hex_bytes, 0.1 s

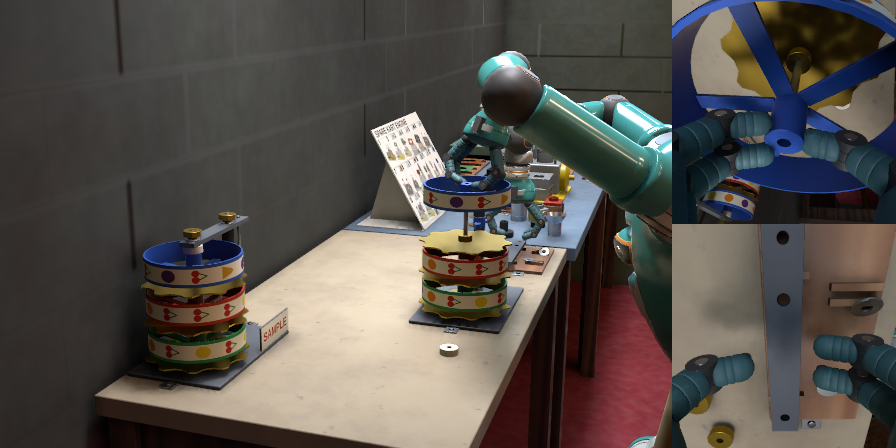R 413 547 2025, 0 100 0, 95 0 -32, 37, tips 0 -28 130, 12 27 131, -12 26 131. L 240 346 1645, -36 92 -17, 68 14 -72, 17, tips 0 19 130, 12 -16 132, -12 -14 131. Base. Camera 597, 0 24 97, 100 1 0

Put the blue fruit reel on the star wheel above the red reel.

800800800800800800B538008008008008008008008008008548148BA800800800FC8800800800800800800800800800800800800
